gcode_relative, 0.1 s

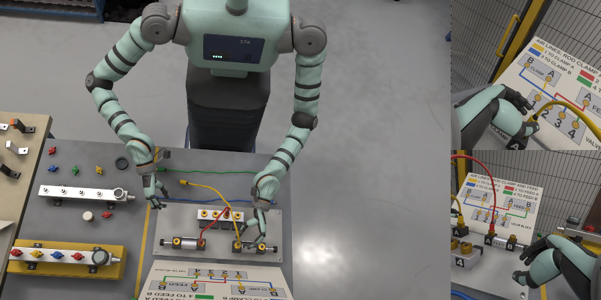R 515 -191 928, 25 53 -81, 97 -20 17, 21, tips 13 23 104, 18 56 106, 3 56 105. L 634 74 942, 62 -75 -24, -76 -65 6, 23, tips 12 -21 104, 18 -57 105, 3 -57 105. Base. Camera 859 -43 2120, -42 4 -91, -5 100 6

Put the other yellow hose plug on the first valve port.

T1 G91 G1 X0.0 Y0.0 Z0.0 A0.0 B0.0 C0.0 S20.9
T2 G91 G1 X-7.0 Y9.2 Z3.4 A0.0 B0.0 C0.0 S21.3
T2 M100 (thumb) 1.4 -0.1 0.0
